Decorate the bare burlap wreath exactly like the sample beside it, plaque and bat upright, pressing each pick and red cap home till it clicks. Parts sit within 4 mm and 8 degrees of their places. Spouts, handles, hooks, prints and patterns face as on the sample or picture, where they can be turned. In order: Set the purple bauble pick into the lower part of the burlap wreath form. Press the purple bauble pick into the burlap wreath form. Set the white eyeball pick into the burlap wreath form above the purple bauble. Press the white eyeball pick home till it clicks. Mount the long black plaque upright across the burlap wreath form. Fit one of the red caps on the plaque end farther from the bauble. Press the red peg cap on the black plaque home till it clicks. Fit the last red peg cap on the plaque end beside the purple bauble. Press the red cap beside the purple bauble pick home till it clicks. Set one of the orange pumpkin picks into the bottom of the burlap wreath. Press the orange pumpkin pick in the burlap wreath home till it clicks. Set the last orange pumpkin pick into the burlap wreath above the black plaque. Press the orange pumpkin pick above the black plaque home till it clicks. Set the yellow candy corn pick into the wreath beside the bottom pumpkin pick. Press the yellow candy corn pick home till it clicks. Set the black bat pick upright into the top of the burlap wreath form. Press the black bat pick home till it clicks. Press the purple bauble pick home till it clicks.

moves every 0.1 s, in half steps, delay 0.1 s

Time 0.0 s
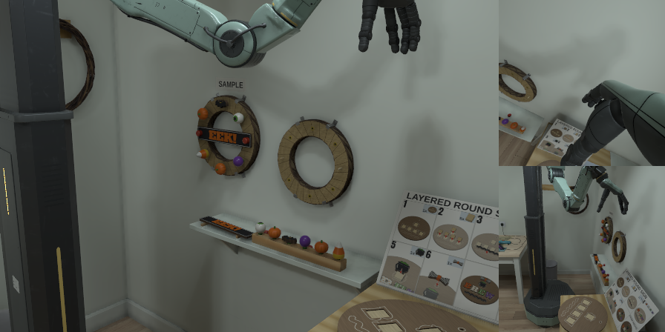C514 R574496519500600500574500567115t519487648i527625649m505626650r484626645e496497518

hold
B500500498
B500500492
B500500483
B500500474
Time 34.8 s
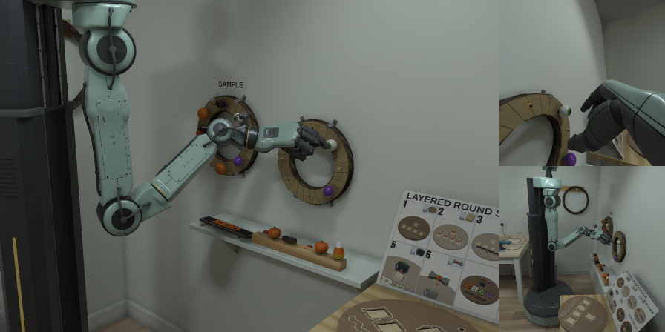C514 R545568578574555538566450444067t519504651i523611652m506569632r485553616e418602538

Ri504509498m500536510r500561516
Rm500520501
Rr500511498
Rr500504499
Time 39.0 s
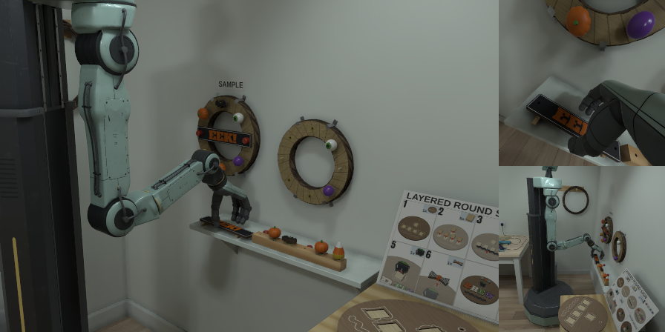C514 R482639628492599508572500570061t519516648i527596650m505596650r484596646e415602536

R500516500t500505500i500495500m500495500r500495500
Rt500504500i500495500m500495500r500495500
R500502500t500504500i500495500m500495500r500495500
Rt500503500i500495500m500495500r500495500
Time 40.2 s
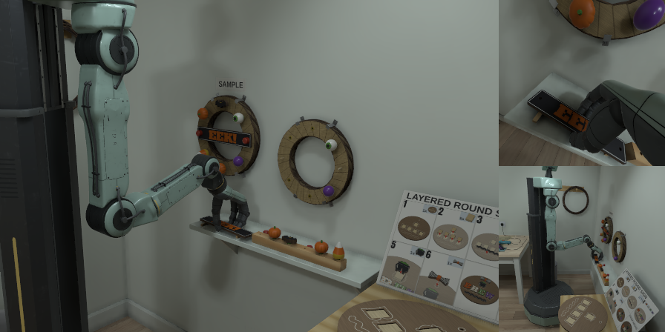C514 R482640628492599508572500570040t520525649i527584650m505584649r484583646e414602535

R502468498500500498500t500518496
R511462493505498493500
R523460487513498488500
R532458480518498484500
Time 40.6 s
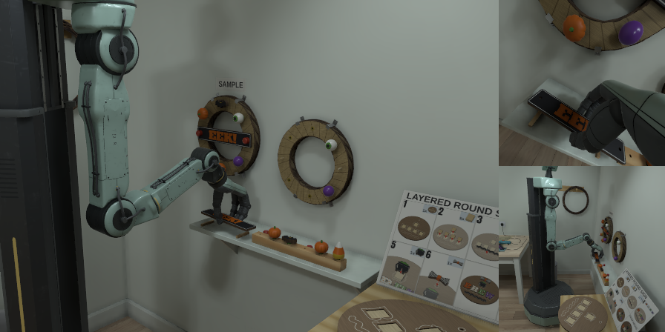C514 R485633627497599512571493570040t520525649i528583650m505583650r484583646e413602534

R539458475524496481500
R545458472526496479500
R549456472527496477500
R551458472527496477500
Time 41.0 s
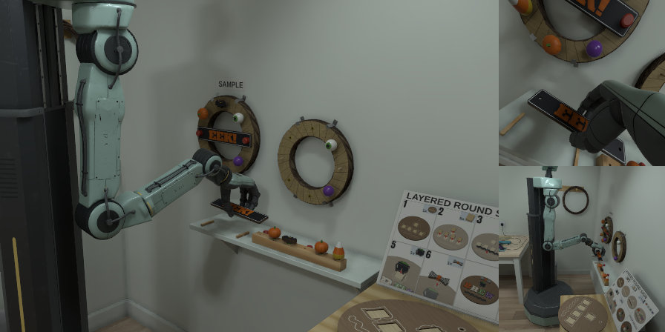C514 R493624623510595528567473569040t520525648i528583650m505583650r484583646e408602531

R555456469527496477500
R555458469527496477500
R553460470527496475500
R549460468527498475500
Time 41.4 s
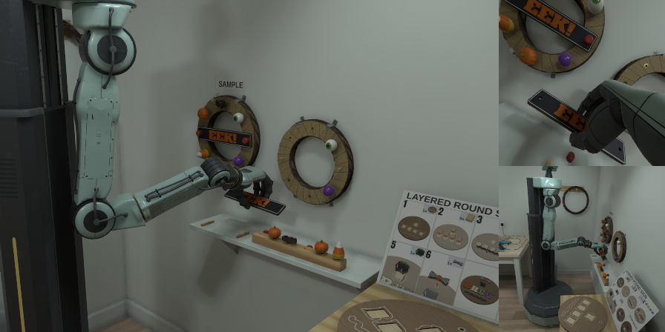C514 R507613617526582551555444562040t520525648i528583650m505583650r484583646e403601532

R547460468527498477500
R544462466527500477500
R542462465527502475500
R538464465525504475500
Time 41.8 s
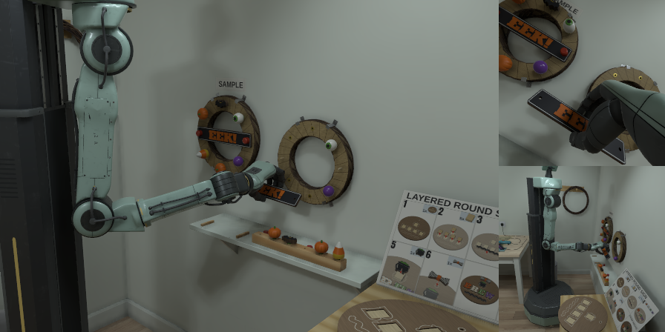C514 R517605611538566565545426550040t520525648i528583650m505583650r484583646e403601534

R538464465525504475500
R538464465527502475500
R540462467527502475500
R541462469527502475500t499519497
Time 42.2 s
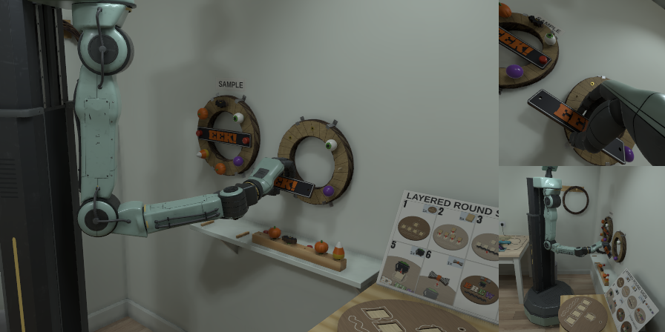C514 R526596603550544575530410533040t520525648i528583650m505583650r484583646e406602536

R541464469527502475500
R541468471527502477500
R541470475527500477500
R538472481523500477500
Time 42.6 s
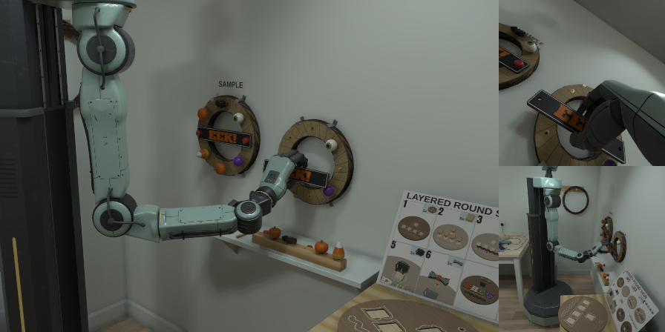C514 R535587597557517581512402512040t519524649i528583650m505583650r484583646e416602538

R535476488520500481500
R526486499513500488500
R519494510
R511498511
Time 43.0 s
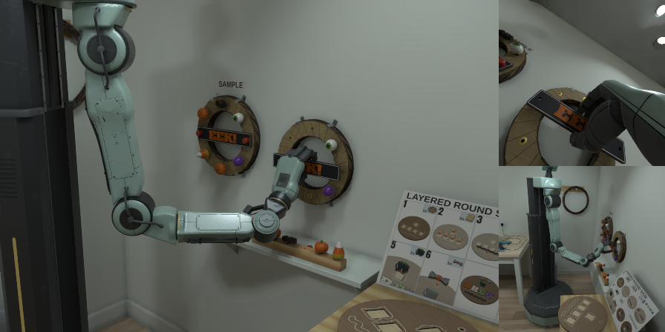C514 R542582596558500582500400500040t519524649i528583650m505583650r484583646e429601539

R503500506
hold
hold
R500498500
R498496502498500500500
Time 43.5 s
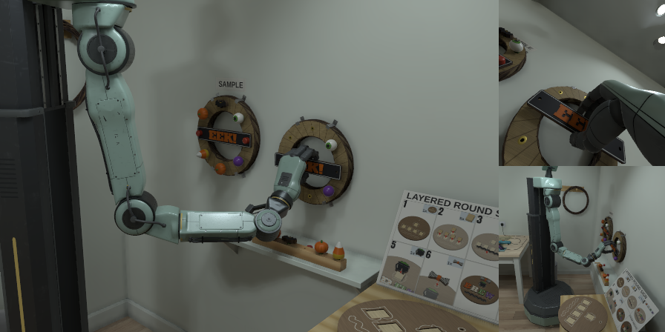C514 R543582596558500582500400500040t519524649i528583650m505583650r484583646e429601539

R498492502496500498500
R500494504
R503498506
R505500505
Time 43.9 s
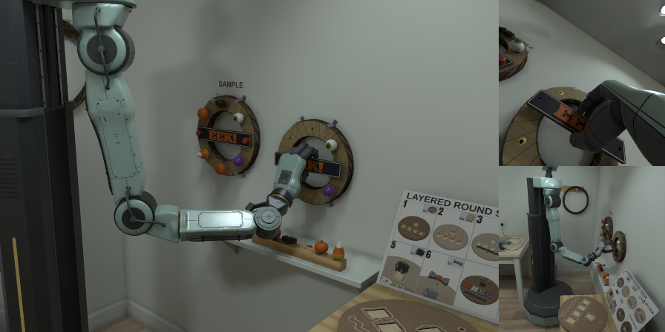C514 R543581597558501582500400502040t519524649i528583650m505583650r484583646e429601539

R507500505
R507500507
R509500511
R512500513
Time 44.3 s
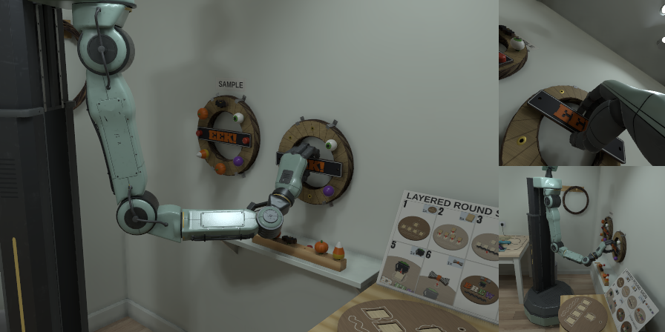C514 R544581599558501582500400502040t519524649i528583650m505583650r484583646e431601539

R509498511
R507498507
R505500505
hold
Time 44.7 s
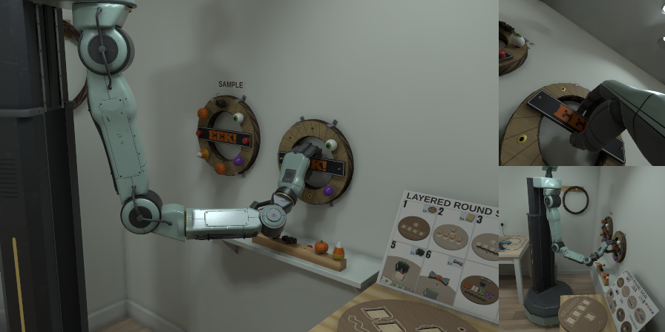C514 R546581601558501582500400502040t519524649i528583650m505583650r484583646e433601540

hold
Rt500515497i499492499m500497499r500498500
Rt500505500i500497500m500499500r500499500
Rt500499500i501500500m500501500r500501500
Ri500501500
Rm500501500r500501500
Rt500500499i500501500m500501500r500502500
Rt500498500i500503500m500503500r500503500
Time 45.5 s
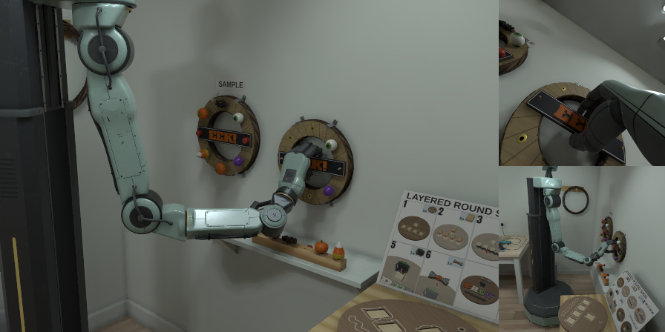C514 R546581601558501582500400502043t519522649i527584650m505585650r484584646e433601540

Rt500495500i500507500m500507500r500508500
Rt500494500i500508500m500508500r500509500
Rt500498500
hold
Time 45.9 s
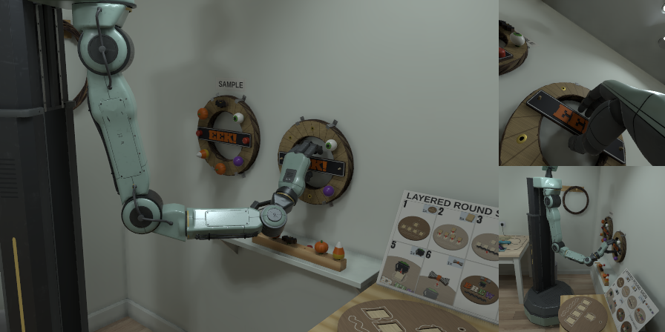C514 R546581601558501582500400502056t519517649i528592650m505592650r484593646e433601540

Rt500502500
hold
R495500495
R488500487
R481500478
R475500473
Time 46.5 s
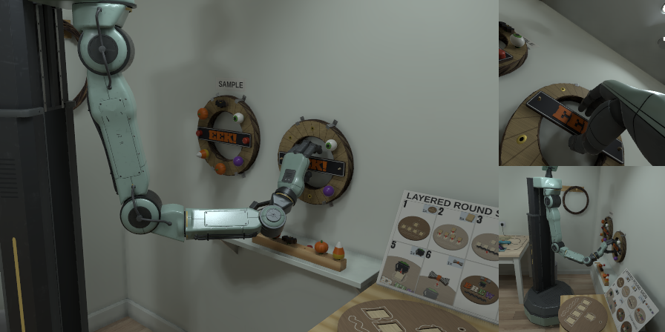C514 R545581600558501582500400502056t519518649i528593650m505593650r484594646e432601539

R477500473
R479500476
R484500484
R490500487
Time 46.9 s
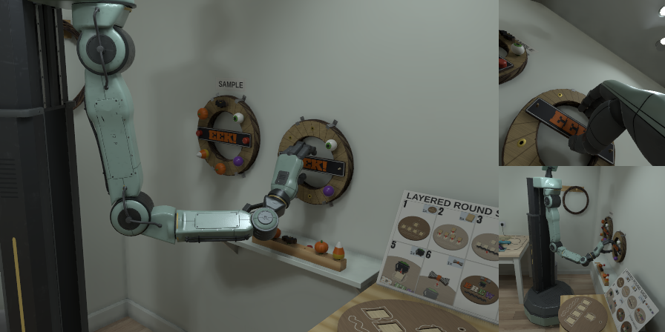C514 R540581594558502582500400502056t519518649i528593650m505593650r484594646e426602538

R495500495
hold
hold
R500500500
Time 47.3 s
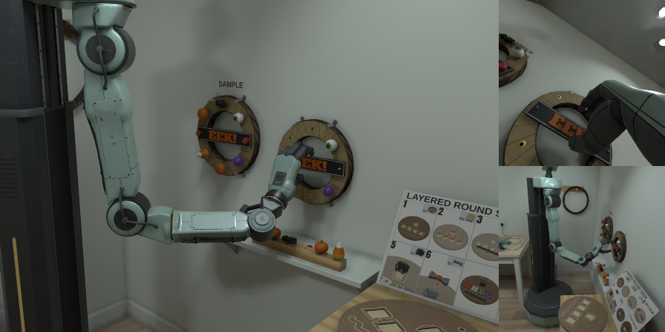C514 R539581592558501582500400502056t519518649i528593650m505593650r484594646e425602538

hold
Rt500497501i499505501m500495498r500499499
Rt500487501i496515501m501476485r500483493
Rt500477500i494521500m502467467r501460472
Rt501477498i494524497m502469452r502459450
Rt500482497i496516497m503485460r504477448
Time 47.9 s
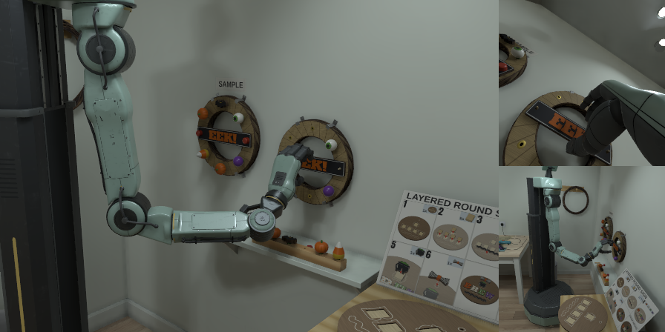C514 R539581592558501582500400502064t519505650i524609652m505568631r482571634e425602538

Rm501495477r501494471
Rm500499491r500498490
Rr500500494
Rr500501495
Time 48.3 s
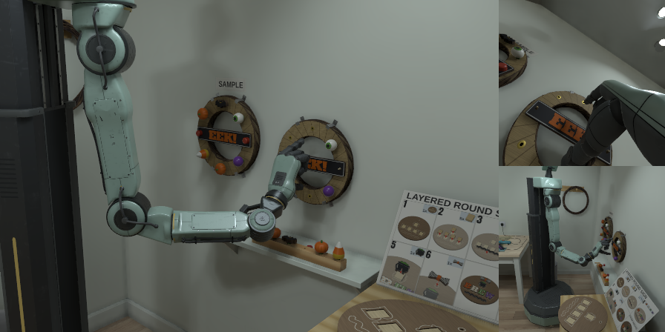C514 R539581592558501582500400502082t519488647i520625648m508553591r486547585e425602538

hold
hold
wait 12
R494506503495498505500t501508502i500497501
R487514508489496509500t501512502i500494502
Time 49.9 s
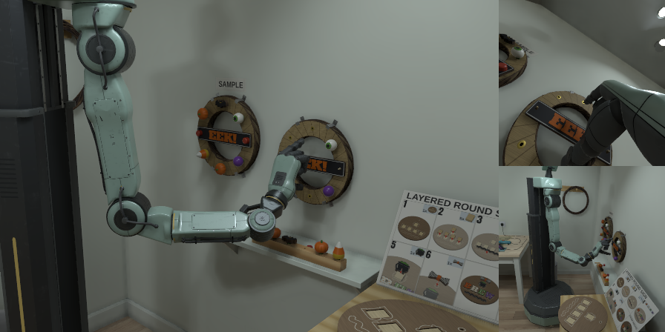C514 R538582593557504582501400504080t519489648i520624649m508552590r486548580e424602538

R481520510484494514500t500513501i499491501
R480524515480492517500t500512500i500490501
R476530517476492521500t500510500i500491500
R472534519475492523500t500510500i500491500
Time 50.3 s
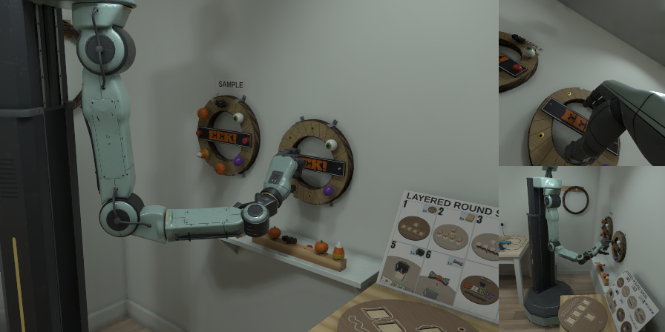C514 R534587596552519583511402516059t520504649i520613650m508552590r486548580e420602538

R470538522475490523500t500510500i500490500
R471540524473490523500t500510500i500490500
R469544526473490523500t500509500i500491500
R469546528473490523500t500509500i500491500
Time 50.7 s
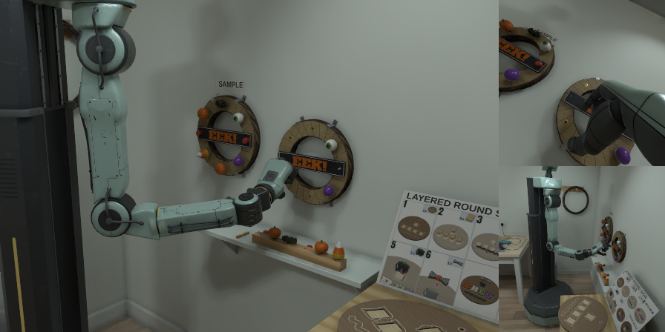C514 R527597600541545580526411537040t520517649i520600650m508552590r486548580e415602538

R469546530473490523500t500508500i500490500
R470548532473490523500t500509500i500489500
R472550534473488525500t500508500i501489500
R474550533473488525500t500503500i500493500
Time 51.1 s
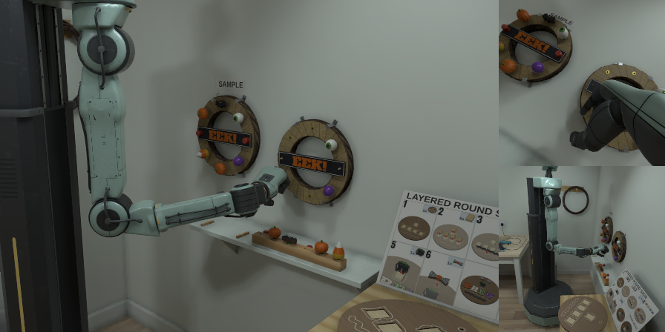C514 R519610608522569569539429559021t520529649i520585651m508552589r486548580e414602537

R476550531473488523500i500497499
R478548531473490523500t500504499i500493499m500500499r500500499
R481546530473490523500t500501500i500498500m500500501r501500500
R485544530473488523500t500502500i500498500m500500501r501500500
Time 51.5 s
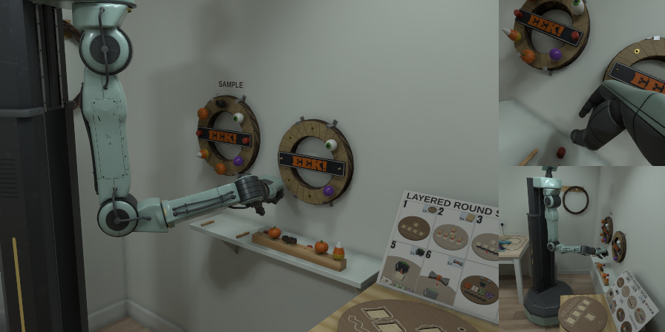C514 R514620613505582556544447573015t520531649i520579650m508552589r487548579e418602538

R491542527473488523500i500502500r500500501
R495538523473488523500r499500500
R500532520472488521500
R508528517472488521500
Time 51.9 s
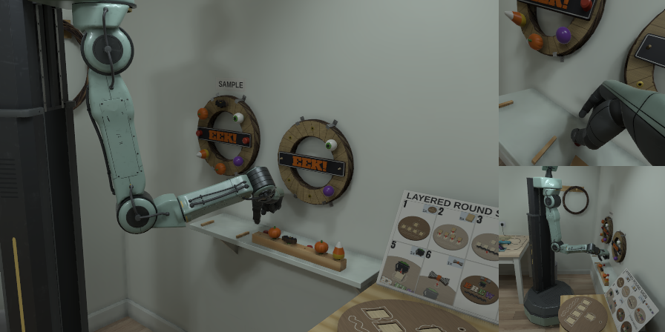C514 R511630618485592537544472585015t520532649i520580650m508552590r487548580e428601541

R517522510476488521500
R523516503478488519500
R526512495482490514500
R523512489487492512500
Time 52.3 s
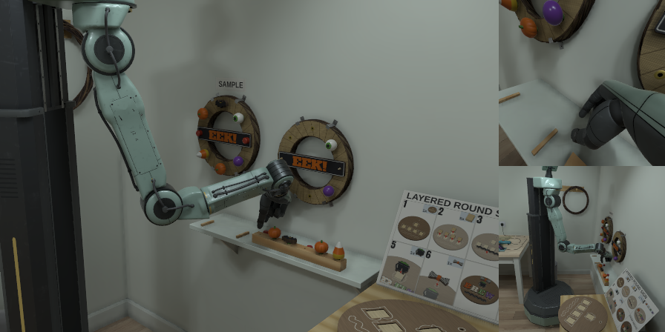C514 R514635619469593519538495592015t520532649i520581650m508552590r486548580e443598548

R513514490
R503514496
hold
R500502500
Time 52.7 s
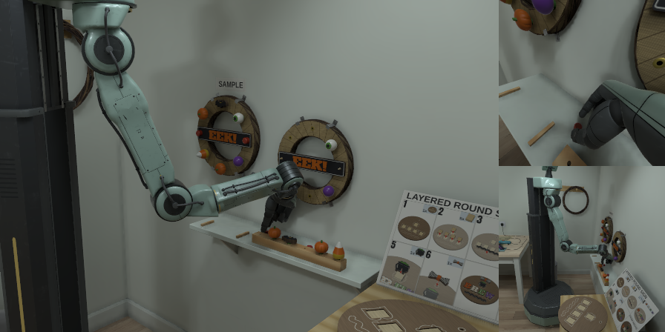C514 R516638617465592514536499593015t520532649i520581650m508552590r486548580e449596550

hold
R500500500498500500500
hold
hold
R500512500t500502500i500499500
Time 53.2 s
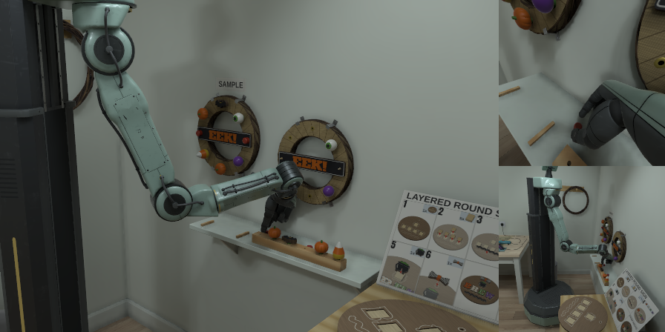C514 R516638617465593513536500593015t520532649i520581650m508552590r486548580e450596550

R500522498t500505500i500495500
R498520498t499505500
R500512500t499505500i500495500
R500506500t500505500i501495500
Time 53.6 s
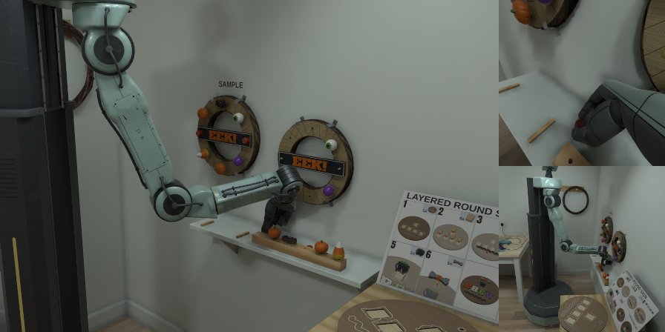C514 R516641617465593513536500593009t520536649i521577650m508552590r486548580e449596550

Rt500505500i501495500
Rt500502499i500498499
Rt500505498i500495498m500500498r500500499
Rt500508497i501493497m500499496r500500496
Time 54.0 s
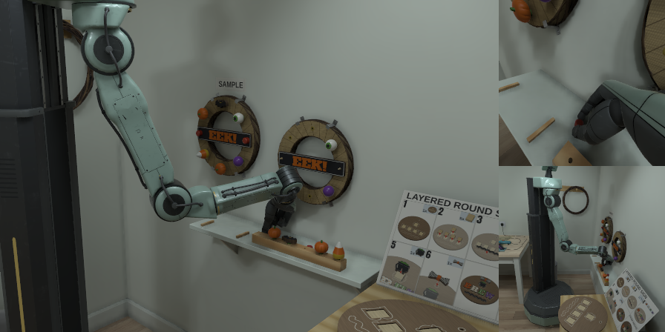C514 R516641617465593513536500593006t520538649i521574650m508552590r486548580e449596550

hold
R500496500i501494499m500500496r500500496
R500488500t500505499i500496500m500500496r500500497
R500478500t500503500i500497500m500500496r500500497
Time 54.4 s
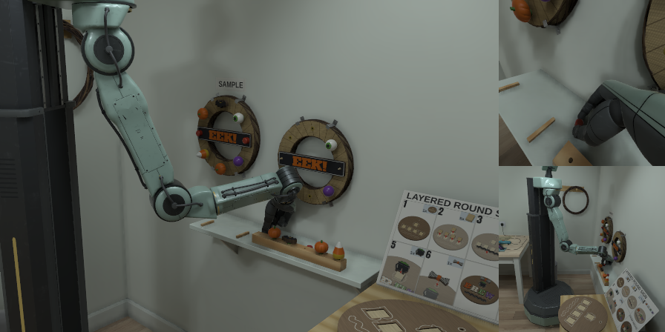C514 R516641617465593513536500593004t519539648i521573650m508552586r486549575e449596550

R498470500502500498500m500500497r500501498
R488472497507498489500m500501498
R477478495512494482500t501504499m500501500
R471480491515492476500
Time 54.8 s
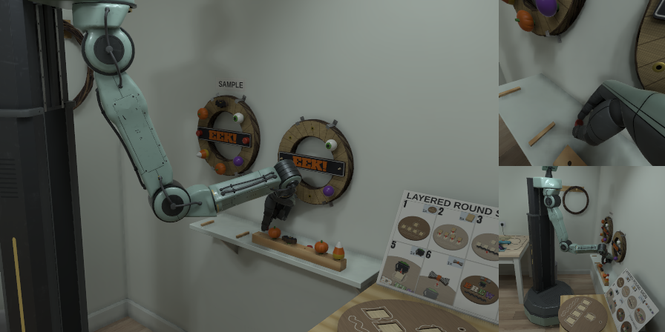C514 R515636617470594516535495594006t519538649i521574650m508553581r486549572e444598548

R473476491519492472500
R477472491521492469500
R482466488521492469500t500505498i501495498
R488460487521490471500m500500499r500501499
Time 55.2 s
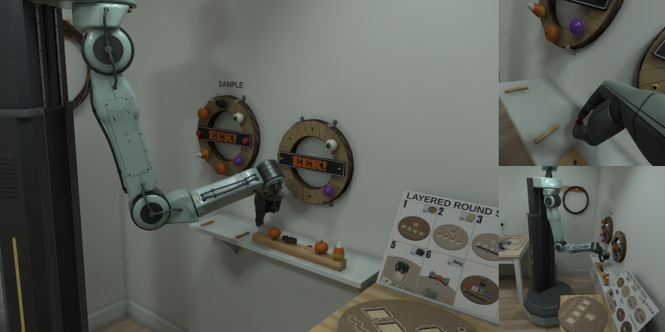C514 R510631615487596526527478594006t520539649i521574650m508553582r486549572e434600544

R492456487521490471500t500506498i501494498m500500498
R497452488521490469500t501507498m500500497r500501498
R501450488521490469500i501493498m500500497r500501497
R503448488521490471500m500500497
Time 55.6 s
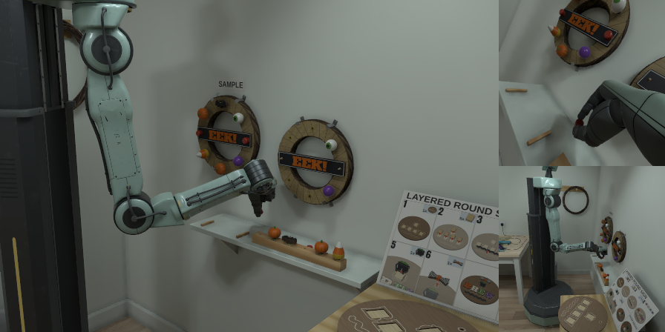C514 R510619613509590543511456589005t520539648i521573650m508553579r486551570e425602540

R505448487521490471500m500501497r500501498
R507446487521490469500
R509446487521490469500
R511448489521490471500
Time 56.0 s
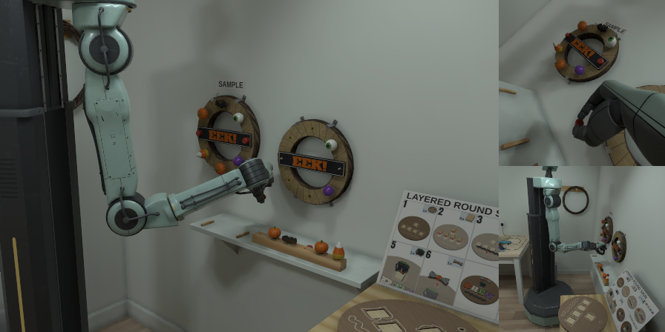C514 R511608611523580556495444583005t520539648i521573650m508554576r486552568e423602539

R511448491521490471500
R511450493519490470500
R513452492519490470500
R513456494521490469500
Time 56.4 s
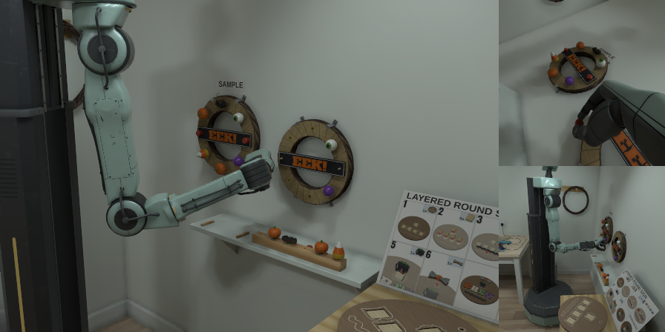C514 R514596609535564569475435572005t520539648i521573650m508554576r486552568e424602538

R515460494521490471500
R516464498521490471500
R516468500519490472500
R514476502515492476500t500506499i501494499
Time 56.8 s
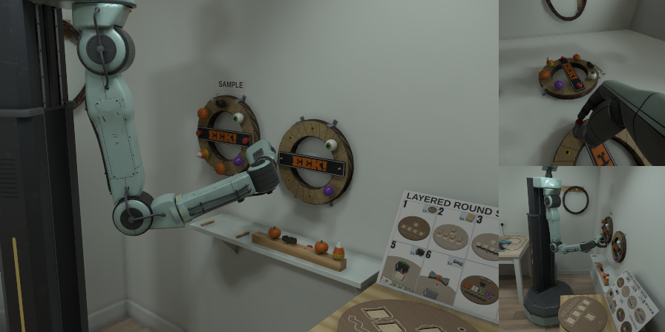C514 R517586609541543580455433559005t520539648i521573650m508554576r486552568e429601538

R515482506514494480500t500504499i500496499m500500501r500499501
R514490512509496489500t500503499i500497499m500499503r500499503
R512498513m500499504r500498503
R507500509m500499504r500499503
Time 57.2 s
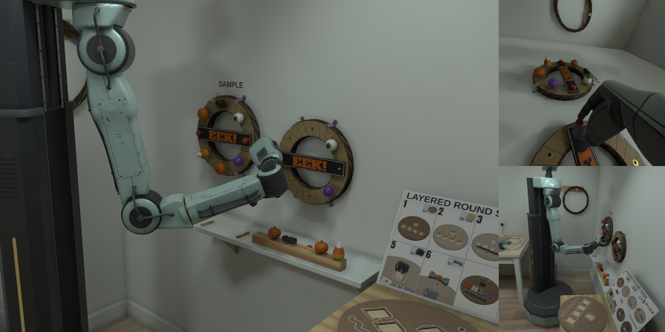C514 R521581610543529586443435550006t520539648i521574650m508554577r486551569e434601539

hold
hold
hold
R502502504500500498500
R507502507
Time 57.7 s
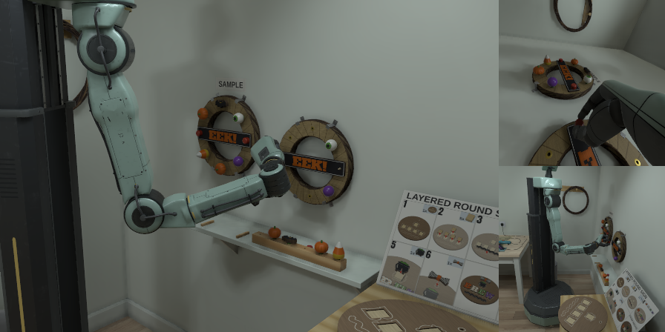C514 R521581612542529586443435550005t520539648i521574650m508553581r486550572e435600539

R509502509
R509502511
R509500509
R507498507
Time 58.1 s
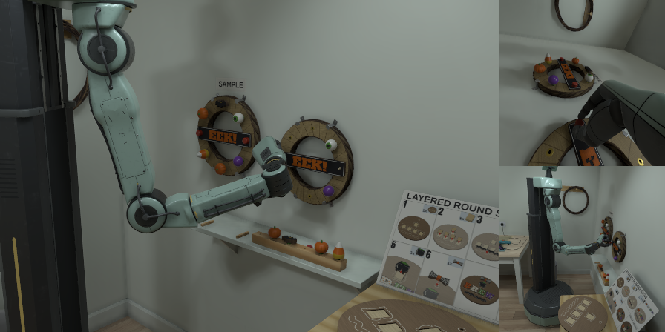C514 R523582614543528586442436550005t520539648i521574650m508553581r486550572e437600540

hold
R502500502
hold
hold
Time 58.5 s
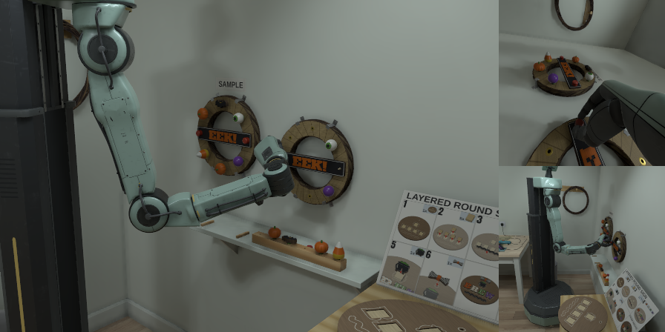C514 R524581615543528586442436550005t520539648i521574650m508553581r486550572e438600540

R500500500502498500500t500502500m500500501r500500501
Rt500501500i500499500
R500500500500500500500t500500499i500501500m500500499r500500499
Rt500499500m500500499r500500499
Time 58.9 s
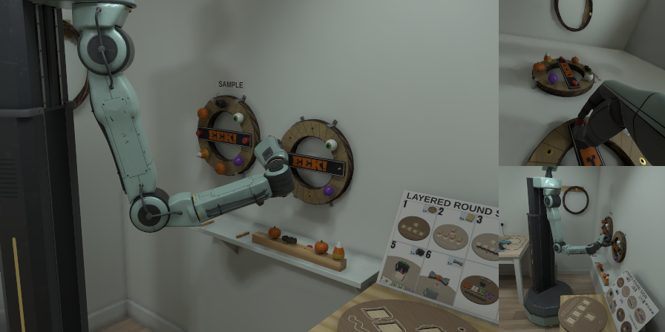C514 R524581615542527587441435549006t520538648i521574650m508552582r486550573e438600540

Rt500499500i500501500
Rt500499500i500501500
Rt500497500i499503500
Ri499504500m500500502r500500501
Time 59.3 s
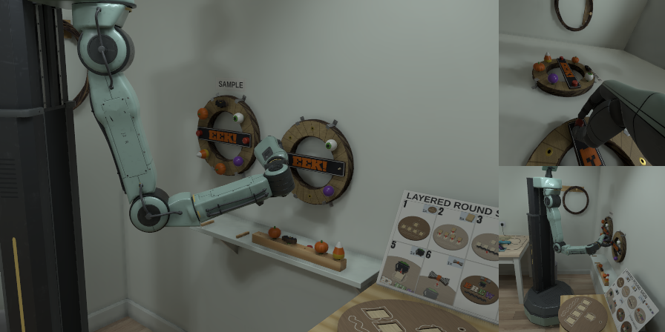C514 R524581615542528586442435549008t520537648i521576650m508553581r486550572e438600540

Rt500497500r500499504
Rt500498500m499501504r500499506
Ri500501500m499501504r500499505
R495500495m500501504r500499503
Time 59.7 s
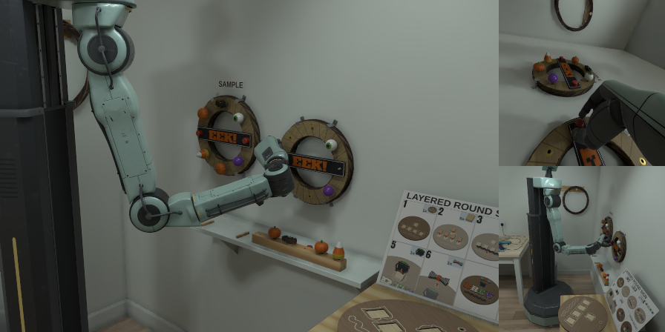C514 R524581615542528586442435549013t519534648i520579650m508553583r486549576e438600540

R491500489r500500502
R490502481m500500502
R493506479m500500502r500500501
R500510480
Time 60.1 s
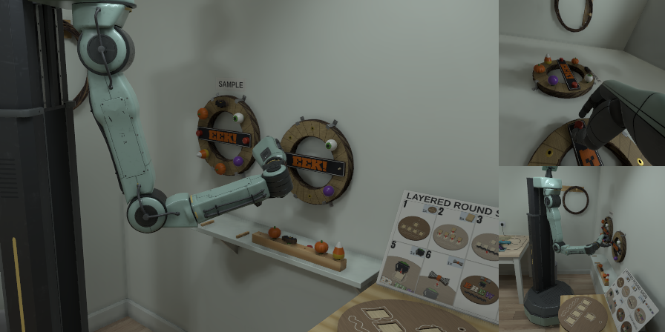C514 R523582612542528586442435549015t519533648i520580650m508553587r486549579e436600539

R508514481m500499502
R512512486t500499501
R515510494
R515506504
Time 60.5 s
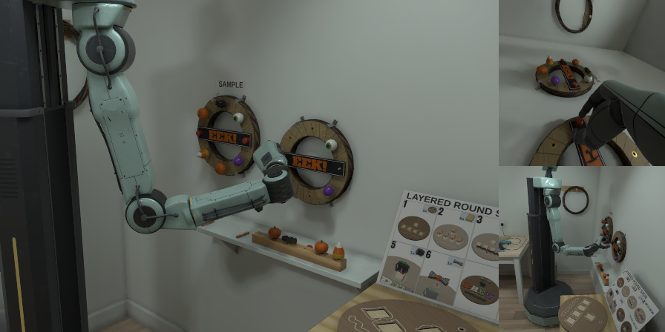C514 R524584608542527586442435549015t519532649i520580650m508552590r486548580e437600539

R513504510
R512502517
R514504518
R516506518
